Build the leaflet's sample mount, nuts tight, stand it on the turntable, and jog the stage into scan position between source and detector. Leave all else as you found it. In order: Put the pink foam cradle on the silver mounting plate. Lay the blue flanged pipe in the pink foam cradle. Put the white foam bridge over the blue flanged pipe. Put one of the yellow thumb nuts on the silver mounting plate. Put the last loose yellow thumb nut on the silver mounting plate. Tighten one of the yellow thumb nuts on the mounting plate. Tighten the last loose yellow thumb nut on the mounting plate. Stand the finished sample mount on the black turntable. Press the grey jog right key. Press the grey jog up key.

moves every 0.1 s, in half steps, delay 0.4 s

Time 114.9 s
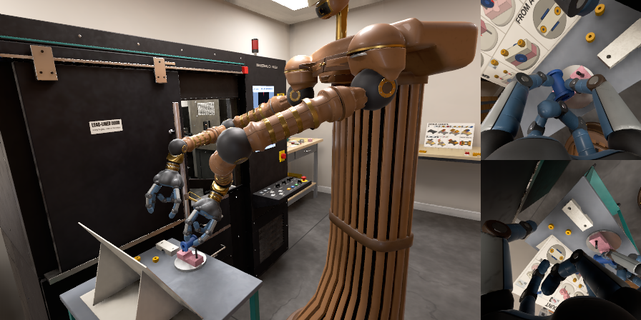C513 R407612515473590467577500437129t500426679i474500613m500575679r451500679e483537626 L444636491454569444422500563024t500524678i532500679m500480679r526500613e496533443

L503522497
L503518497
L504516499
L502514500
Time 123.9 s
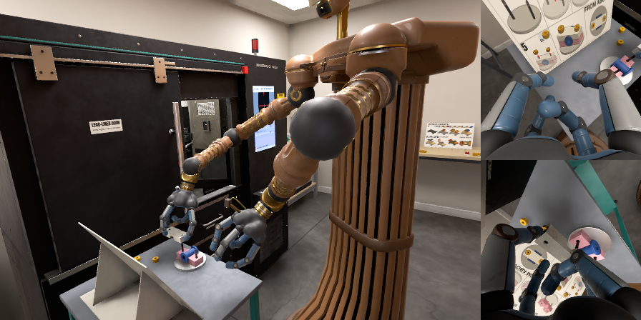C513 R428631498474590466579499438109t500440680i474500613m500569680r451500679e486553617 L480622439431571484436450558056t500544682i532500679m500468679r526500613e537514365

R511500494
hold
hold
hold
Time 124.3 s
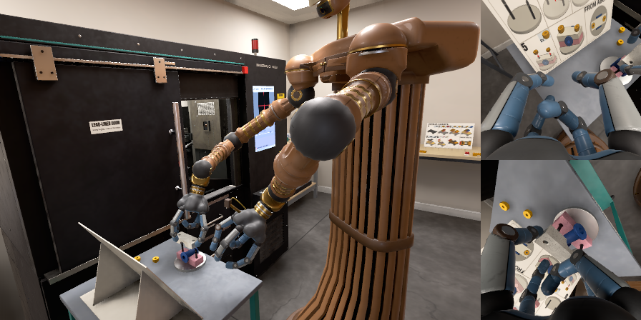C513 R439632490474590466579500439109t500440680i474500613m500569680r451500679e487556613 L480622439431571484436450558056t500544682i532500679m500468679r526500613e537514365

R502504502498498500500
R502510502
R502510502
R502508502
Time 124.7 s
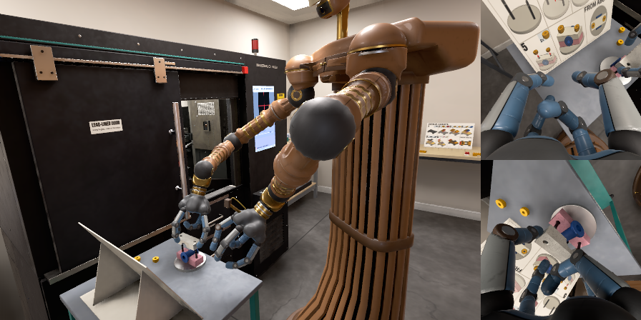C513 R439632489474590466579500439109t500440680i474500613m500569680r451500679e487556613 L480622439431571484436450558056t500544682i532500679m500468679r526500613e537514365

R502506502
R500504502
R500504500
R502504500
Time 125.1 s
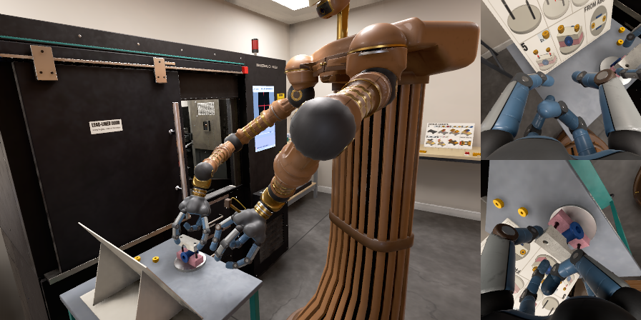C513 R439635489474590465579499439109t500440680i474500613m500569680r451500679e487557613 L480622439431571484436450558056t500544682i532500679m500468679r526500613e537514365

R504504499
R504504501
R504502501
R503504503
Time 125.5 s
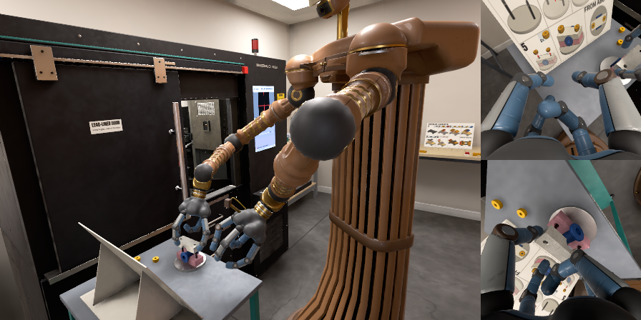C513 R439636489474590465579499439109t500440680i474500613m500569680r451500679e488558613 L480622439431571484436450558056t500544682i532500679m500468679r526500613e537514365

R502514502
R500526500
R500526500e500506492
R502520502e499504494
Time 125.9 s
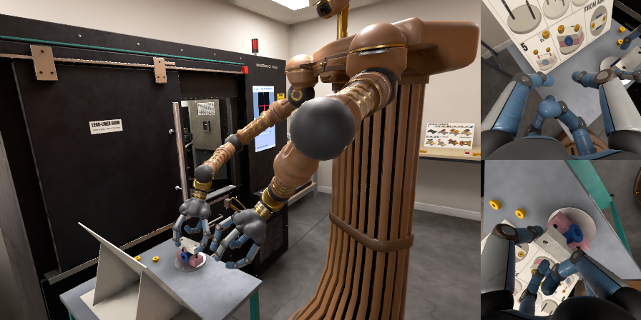C513 R440637489474590465579499439109t500440680i474500613m500569680r451500679e488558613 L480622439431571484436450558056t500544682i532500679m500468679r526500613e537514365

R502514502
R502512502
hold
hold
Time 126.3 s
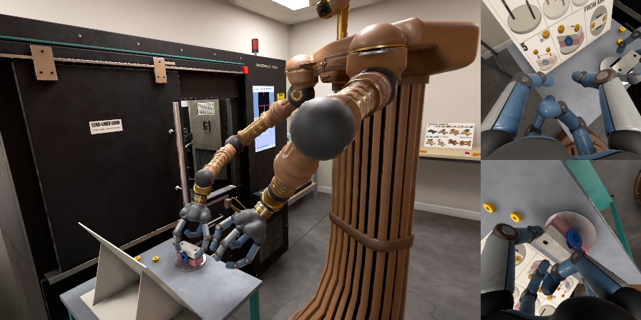C513 R439642489474590465579499439109t500440680i474500613m500569680r451500679e489560612 L480622439431571484436450558056t500544682i532500679m500468679r526500613e537514365

hold
hold
hold
hold
R502500502
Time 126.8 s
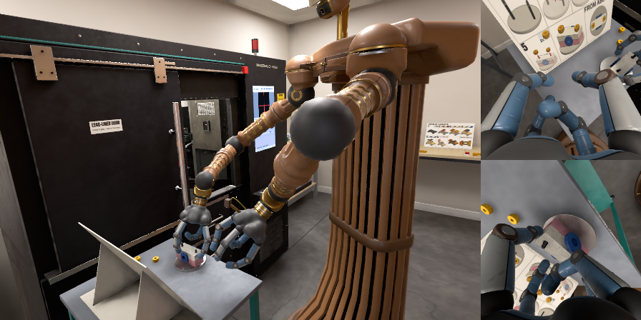C513 R439644489474590465579499439109t500440680i474500613m500569680r451500679e489561612 L480622439431571484436450558056t500544682i532500679m500468679r526500613e537514365

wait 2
Rt500485500m500509500
Rt500483501
Rt500483500m500510500
Rt500490498m500503499
Rt500499498m500499499
Rt500503499m500497500
Rt500504500m500498500
Rt500503500
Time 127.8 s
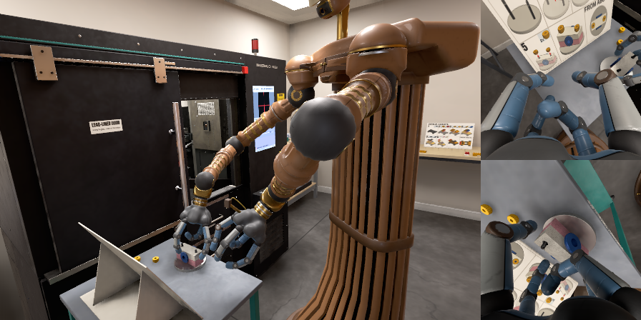C513 R439644489474590465579499439137t500421680i474500613m500578680r451500679e489561612 L480622439431571484436450558056t500544682i532500679m500468679r526500613e537514365

hold
hold
hold
R500474500t500506500i533500545m500493500r481500500
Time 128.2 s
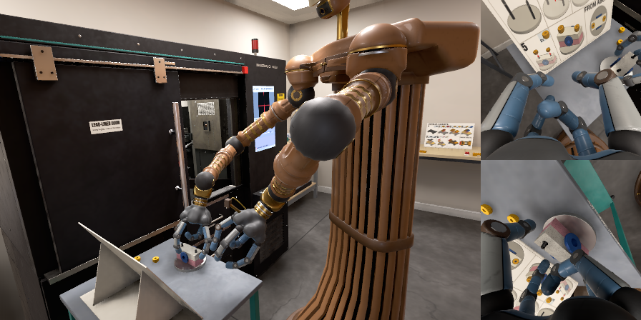C513 R440644489474590465579499439131t500425679i474500613m500575679r451500679e489561612 L480622439431571484436450558056t500544682i532500679m500468679r526500613e537514365

R500446502t500501500i589500566m500499500r475500500
R493422506t500498500i590500555m500502500r477500500
R481416508502504498500i562500522
R448440515510524488500i535500503
R417472524515544476500
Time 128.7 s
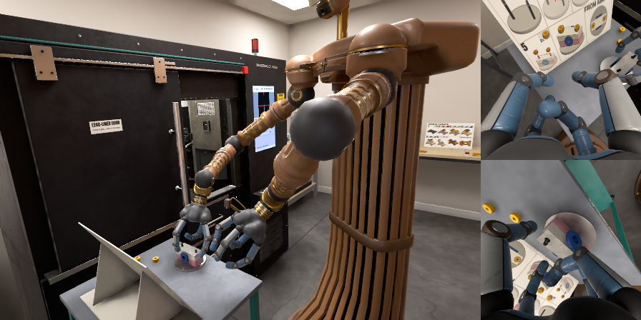C513 R439639489474590465579500439124t500428679i503500656m500572679r437500679e488559613 L480622439431571484436450558056t500544682i532500679m500468679r526500613e537514365

R404494527518552471500e450464423
R402504527520552471500
R417518516519548473500i501500500
R436532506516544478500
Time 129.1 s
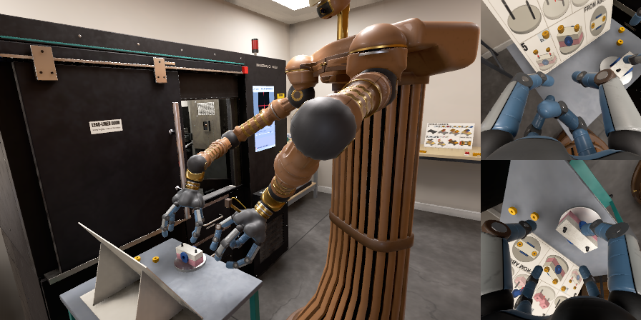C513 R426626494479595478563496423131t500425679i574500679m500575679r425500679e481551608 L480622439431571484436450558056t500544682i532500679m500468679r526500613e537514365

R454540496515536483500
R474540491512526487500
R490530492507518492500
R497516497
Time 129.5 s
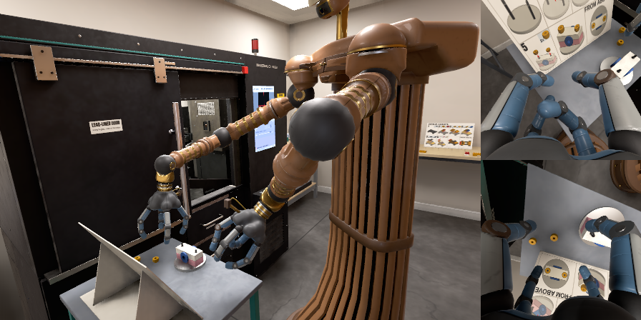C513 R409632498494600495532497405131t500425679i576500679m500576679r424500679e473546589 L480622439431571484436450558056t500544682i532500679m500468679r526500613e537514365

R500506500500502502500
hold
hold
R500498502500500500500
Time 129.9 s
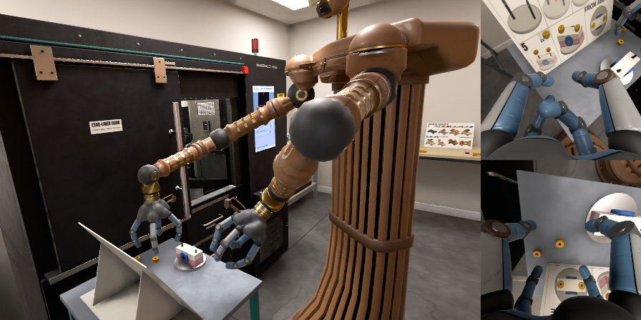C513 R406638496500600499521499402131t500425679i576500679m500576679r424500679e472546576 L480622439431571484436450558056t500544682i532500679m500468679r526500613e537514365

hold
R502498502
Lt500495501i500500501m500500501r500500507
Lt500473498i495498501m500500505r494499532
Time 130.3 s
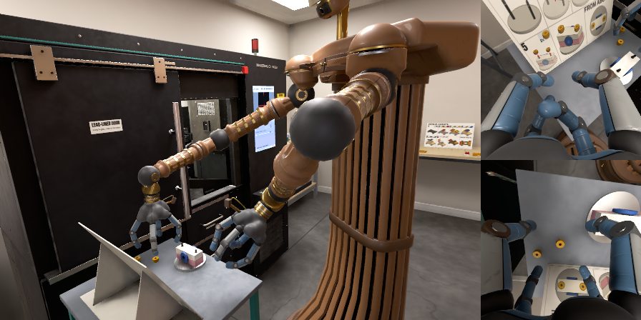C513 R406638496500600500521500402131t500425679i576500679m500576679r424500679e472546575 L480622439431571484436450558056t500544682i532500679m500468679r526500613e537514365

Lt500451492i498497506m499494509r478498556
Lt500442481i499496508m499495509r453497562
Lt500454479i500497506m499503505r459497540
Li500498504r458501525
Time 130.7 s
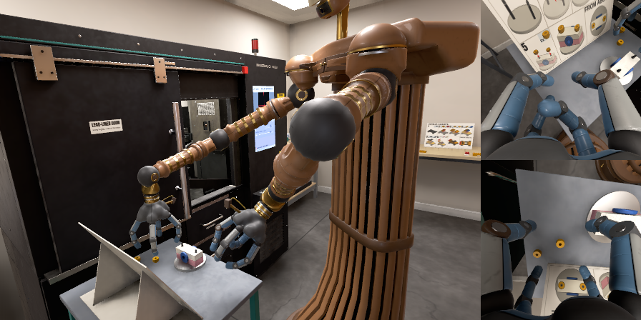C513 R406638496500600500521500402131t500425679i576500679m500576679r424500679e472546575 L480622439431571484436450558048t500535683i532500680m500467681r526500624e537514365

Lt500476484i495499500r468503519
Lt500484490i494500498m500503499r463507519
Lt500487492i489502487m500507489r464505511
Lt500497498i494503468m501508469r463510492
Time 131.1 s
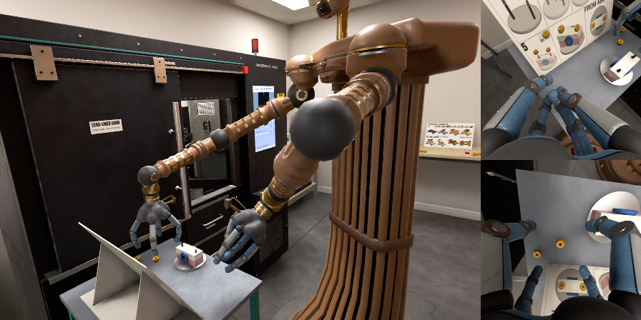C513 R406638496500600500521500402131t500425679i576500679m500576679r424500679e472546575 L480622439431571484436450558010t500495676i532495689m499465690r511485667e537514365

Lt500508504i508504452m501498451r459514473
Lt500504502i514503461m501492457r468515474
Lt500505502i514502479m500490473r484506480
Lt500502500r492503495
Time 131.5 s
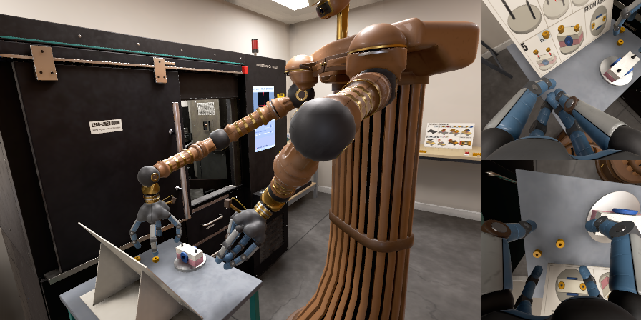C513 R406638496500600500521500402131t500425679i576500679m500576679r424500679e472546575 L480622439431571484436450558000t500494676i518497674m499476678r502484661e537514365

Lt500502501i504500496m500496496r494502497
Lr495502498
R500504500500502500500t500506500i494500500m500494500r506500500
R497512497500504500500t500512500i489500500m500489500r512500500 Lt500499499i501500499
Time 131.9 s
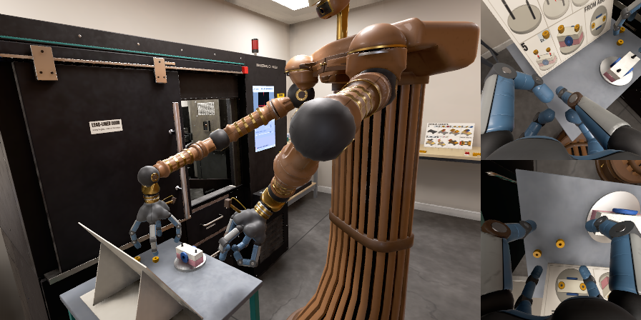C513 R406638496500600500521500402131t500425679i576500679m500576679r424500679e472546575 L480622439431571484436450558012t500500679i532500635m500468634r470498634e537514365

R496518493500506500500t500512500i488500500m500488500r512500500
R496520493500508500500t500512500i488500500m500488500r512500500
R494520493500508502500t500512500i488500500m500488500r512500500
R494518493500506502500t500513500i488500500m500488500r512500500
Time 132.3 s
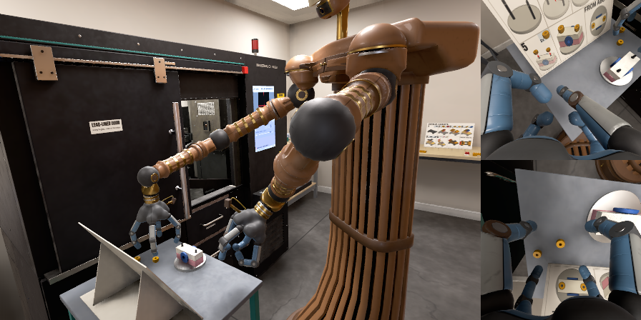C513 R406640495500600500519500402120t500430679i571500679m500571679r430500679e472547574 L480622439431571484436450558015t500500679i534500632m500466632r466500632e537514365

R497518495500506500500t500513500i487500500m500487500r512500500
R499522494498506500500t500513500i487500500m500487500r513500500e501500469
R499524496t500513500i487500500m500487500r513500500
R498524500500502502500t500512500i487500500m500487500r513500500
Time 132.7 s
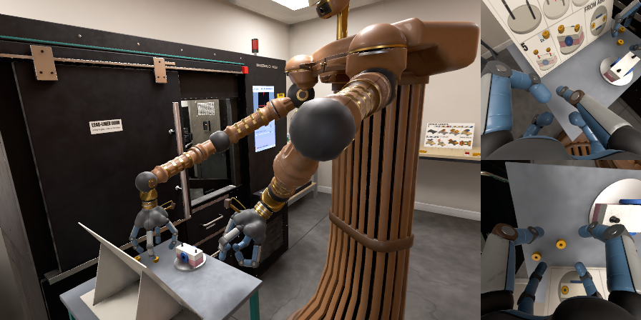C513 R404644493500600500514500401090t500447679i556500679m500556679r444500679e472548568 L480622439431571484436450558014t500500678i534500632m500466632r466500632e537514365

R502526502t500506500i488500500m500488500r511500500
R502524502t500504500i494500500m500494500r506500500
R503516503t500503499i497500499m500497499r503500499
R502506502t500502499i498500499m500498499r502500499
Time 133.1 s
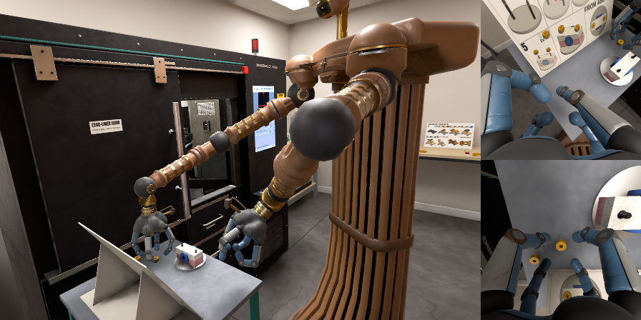C513 R403650492500600500511500401058t500463679i541500679m500540679r460500679e473549564 L480622439431571484436450558014t500500678i534500632m500466632r466500632e537514365

Rr502500500
R502498502i499500500m500499500
hold
hold
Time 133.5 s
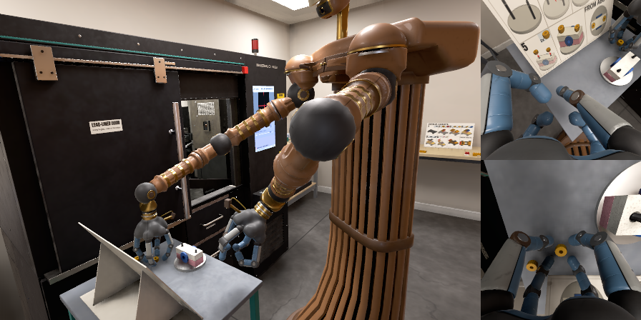C513 R403654492500600500511500401046t500468678i533500679m500533679r466500679e474550562 L480622439431571484436450558014t500500678i534500632m500466632r466500632e537514365

hold
R503498503
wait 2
R505496503r501500499
Rt500504500i495500500m500495500r506500499
Rr505500500
Rt500504500i495500500m500495500
Rt500504500i495500500m500495500r504500500
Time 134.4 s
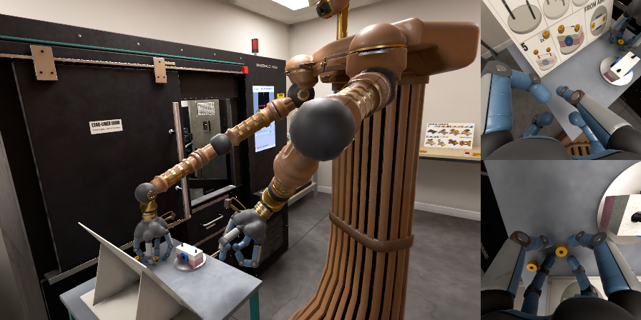C513 R403654492500600500511500401045t500468678i533500679m500533679r468500679e474550562 L480622439431571484436450558014t500500678i534500632m500466632r466500632e537514365

Rt500504500i495500500m500495500r505500500
Rt500504500i495500500m500495500r505500500
Rt500504500i495500500m500495500r505500500
Rt500504501i495500500m500495500r505500500
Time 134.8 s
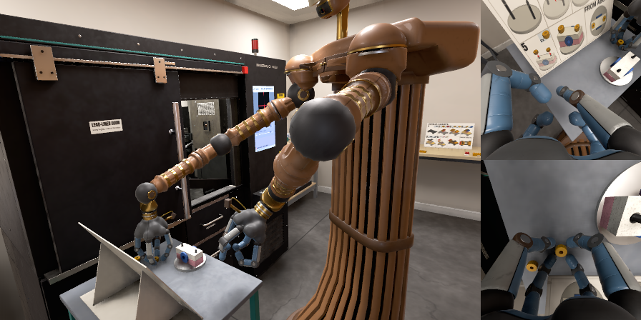C513 R403654492500600500511500401035t500473678i527500679m500527679r473500679e474550562 L480622439431571484436450558014t500500678i534500632m500466632r466500632e537514365

Rt500504501i495500500m500495500r505500500
Rt500505500i499500500m500497500r501500500
Rt500503498i494500497m500494497r506500497
Rt500508494i487500492m500487492r513500492
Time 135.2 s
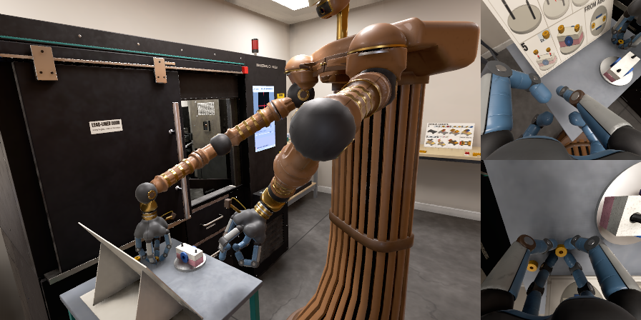C513 R403654492500600500511500401023t500478679i521500679m500521679r479500679e474550562 L480622439431571484436450558014t500500678i534500632m500466632r466500632e537514365

Rt500512492i480500488m500480488r520500488
hold
hold
hold
hold
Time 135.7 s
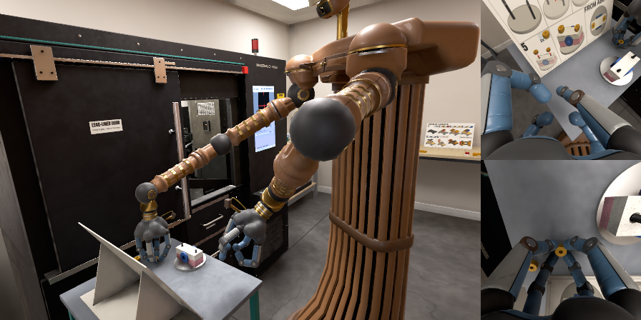C513 R403654492500600500511500401020t500480678i520500679m500519679r480500679e474550562 L480622439431571484436450558014t500500678i534500632m500466632r466500632e537514365

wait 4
R502486502
R503474503
R504466507500496500500
R506460511500492500500
R511440514500488500500
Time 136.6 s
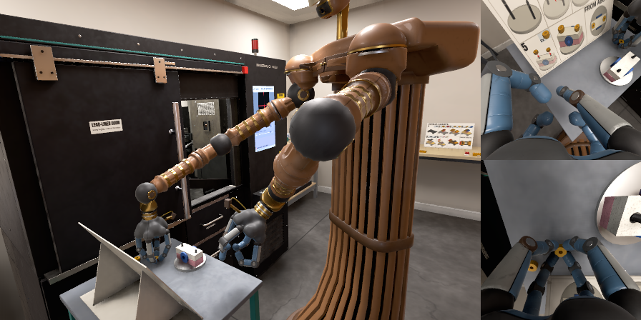C513 R403653492500600500511500401019t500480678i520500678m500519678r481500678e474550563 L480622439431571484436450558014t500500678i534500632m500466632r466500632e537514365

R518424519500484498500e485472544
R536420513500478498500e489470552
R556426504500474498500e492478547
R577454489500472498500e501496533
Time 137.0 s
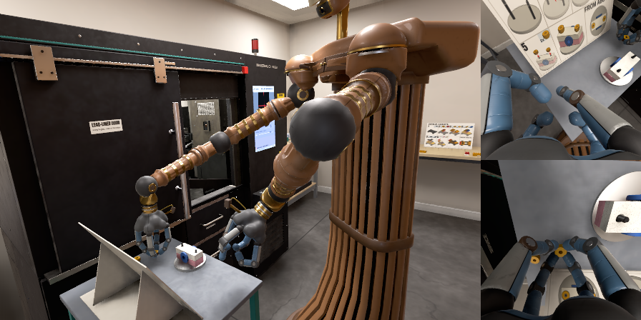C513 R404644493499600500516500401019t500480678i520500678m500519678r481500678e472548570 L480622439431571484436450558014t500500678i534500632m500466632r466500632e537514365

R593484474502474498500e505506513
R601498466502476498500
R599502466502476498500
R595504467500476498500
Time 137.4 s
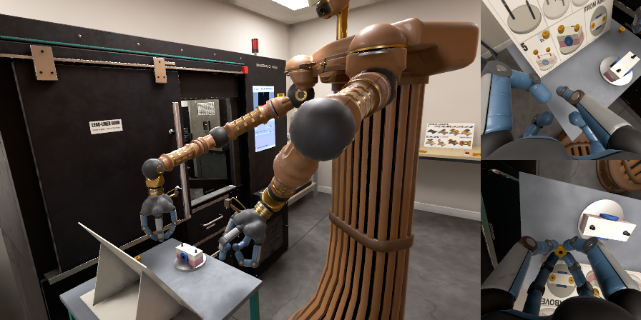C513 R416629494499600499534500406019t500480678i519500678m500519678r481500678e471544583 L480622439431571484436450558014t500500678i534500632m500466632r466500632e537514365

R587504469500480498500
R569504477500484498500e501506487
R550506485500488498500
R529512492500492498500
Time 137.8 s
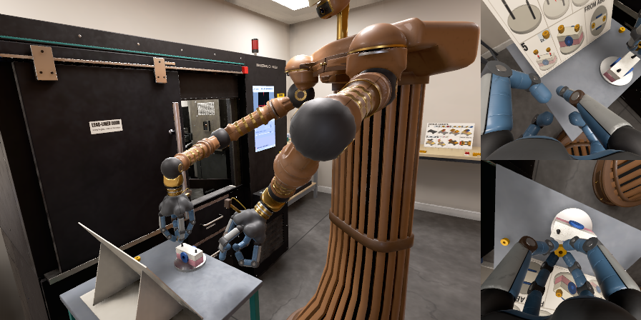C513 R439630485499600500552500415019t500480678i519500678m500519678r481500678e473547584 L480622439431571484436450558014t500500678i534500632m500466632r466500632e537514365

R514518497
R506514501
R504506501
hold
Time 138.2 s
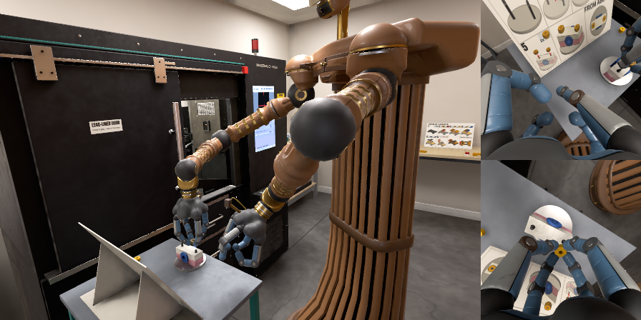C513 R448631482499600500559500419019t500480678i519500678m500519678r481500678e474549583 L480622439431571484436450558014t500500678i534500632m500466632r466500632e537514365

R501500504
hold
hold
hold
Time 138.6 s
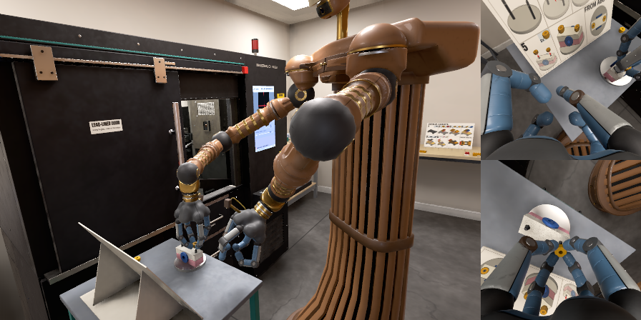C513 R448633481500600500559500419019t500480678i519500678m500519678r481500678e474550582 L480622439431571484436450558014t500500678i534500632m500466632r466500632e537514365

hold
R502504502
R500510502
R501510504
R501506504
R502502502
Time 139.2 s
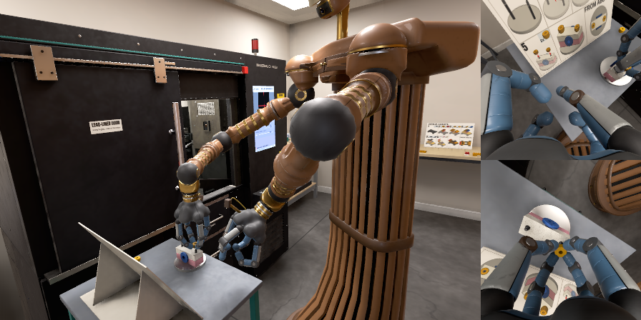C513 R448634482500600500559500419019t500480678i519500678m500519678r481500678e474550583 L480622439431571484436450558014t500500678i534500632m500466632r466500632e537514365

R502502500
R502502502
R504502501
R505504503
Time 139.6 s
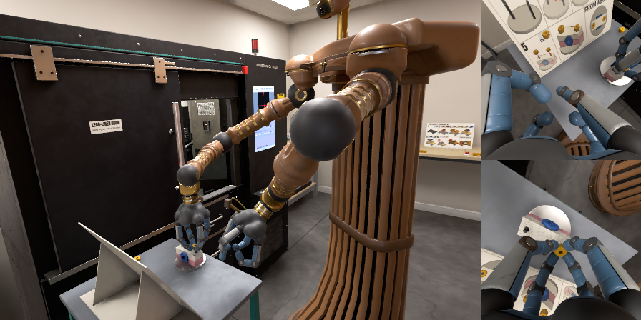C513 R448636482500600500559500419019t500480678i519500678m500519678r481500678e475551582 L480622439431571484436450558014t500500678i534500632m500466632r466500632e537514365

R503504503
R501504504
hold
hold
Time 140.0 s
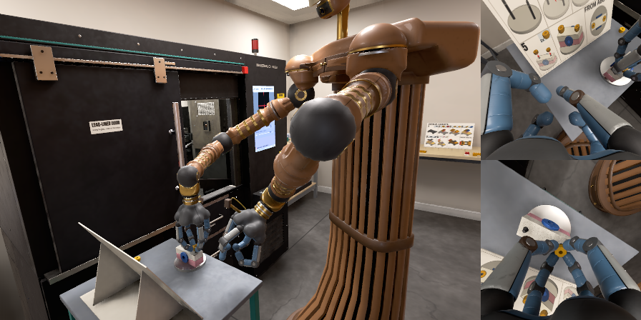C513 R448637482500600500559500419019t500480678i519500678m500519678r481500678e475552582 L480622439431571484436450558014t500500678i534500632m500466632r466500632e537514365

hold
Rt500506497i491500495m500490495r509500495
Rt500499500i499500500m500499500r501500500
Ri501500500m500501500r499500500
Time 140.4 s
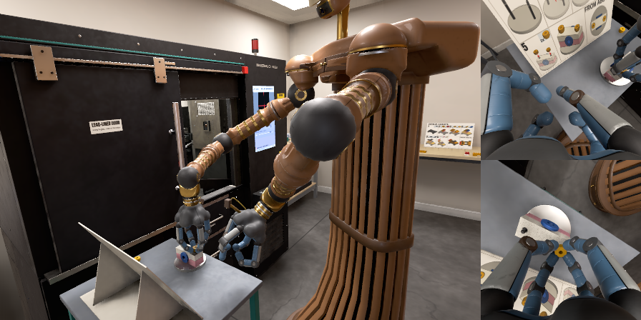C513 R448638482500600499559500419020t500480678i520500678m500520679r480500679e475552582 L480622439431571484436450558014t500500678i534500632m500466632r466500632e537514365

Rt500498500i502500500m500501500r499500500
Ri502500499m500501499r498500499
Rt500497499i502500499m500502499r498500499
Rt500492500i508500500m500510499r491500500
Rt500491501i510500501m500513500r490500501
Rt500493501m500509501
R502500502r496500500
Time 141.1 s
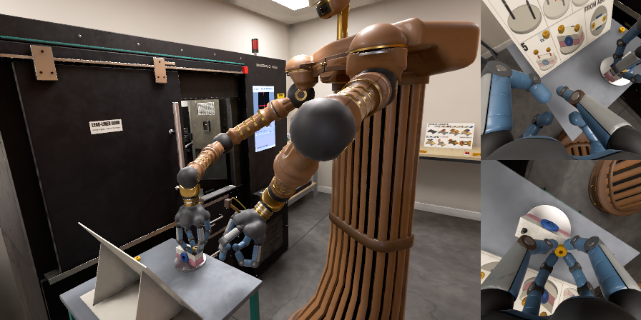C513 R448638482500600500559500419025t500478678i522500678m500522679r478500679e475552582 L480622439431571484436450558014t500500678i534500632m500466632r466500632e537514365

Ri502500500
Rt500499500m500499500
R500484502
R500460502
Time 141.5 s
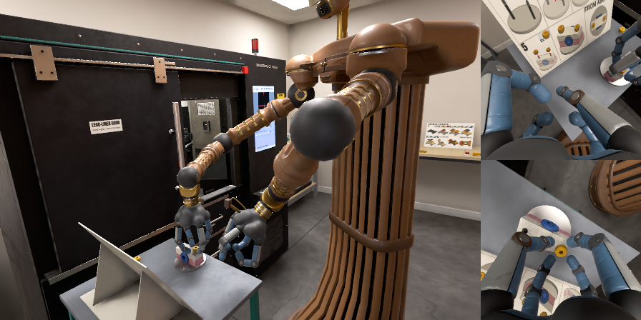C513 R448638482500600500559500419046t500468679i532500679m500533679r468500679e475552582 L480622439431571484436450558014t500500678i534500632m500466632r466500632e537514365

R485446507500502500500
R457444518500506500500e482464502
R430458525500508500500
R411482532500510500500
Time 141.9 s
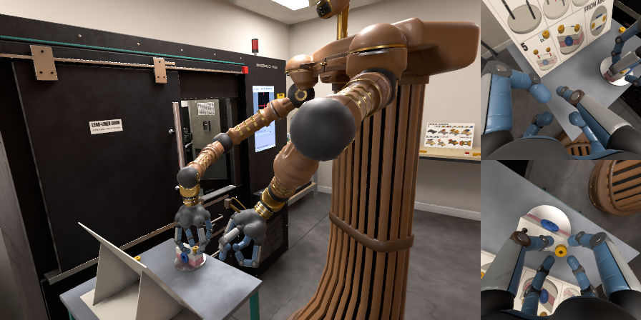C513 R448635482500600500559500419046t500467679i532500679m500533679r467500679e474551583 L480622439431571484436450558014t500500678i534500632m500466632r466500632e537514365

R403498535500512500500
R401500536500512500500
R401500536500512502500e487478478
R403500535500512502500e488476472
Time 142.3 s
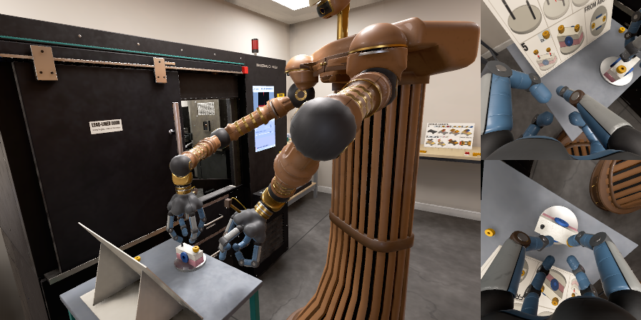C513 R434626487500600500554500416046t500467679i533500679m500533679r467500679e472544584 L480622439431571484436450558014t500500678i534500632m500466632r466500632e537514365

R403498535500512502500e490480463
R403500535500512502500e490480453
R410510528499512504500
R427526514499510504500
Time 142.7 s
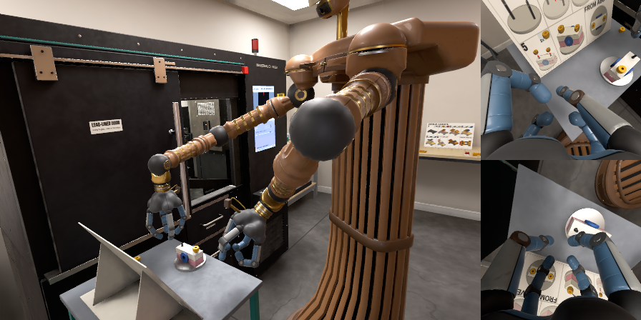C513 R412626494501600500546499411046t500467679i533500679m500533679r467500679e469540580 L480622439431571484436450558014t500500678i534500632m500466632r466500632e537514365

R444540504500510502500
R464542495501508504500
R481538490501506504500
R494524493
